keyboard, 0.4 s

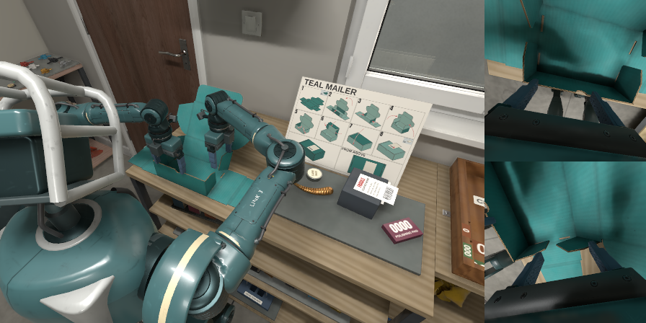R -84 610 672, -2 100 -4, 47 4 88, 86. L -259 613 639, -1 100 -1, 88 0 -47, 100. Base. Camera 701, -1 69 73, 100 2 0

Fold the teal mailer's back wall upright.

R> a19 f6 s35 i3 l2 x8 L> f1
